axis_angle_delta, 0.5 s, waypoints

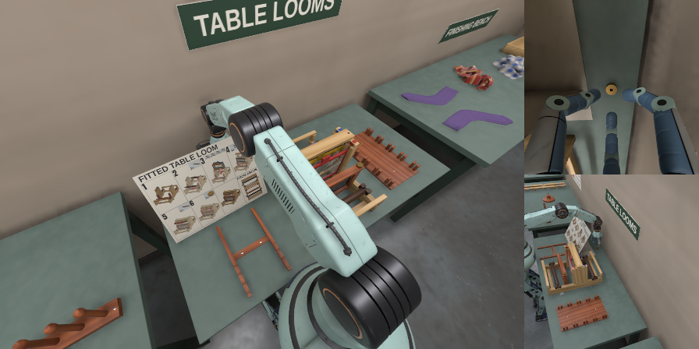R 655 9 65, 0 1 -100, 86 -51 0, 38, tips 0 -27 147, 23 13 147, -23 14 147. Base. Head -31 54. Camera 35 172 779, 50 -30 -81, -52 -86 0

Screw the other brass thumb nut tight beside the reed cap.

position: 0.1 -0.2 -5.2; rotation: 0.02 0.97 -0.22 0.1; gripper: 3.5; thumb: 0.0 0.2 0.0; index: -0.1 -0.1 0.0; middle: 0.1 -0.1 0.0
base: 0.0 0.0 0.0
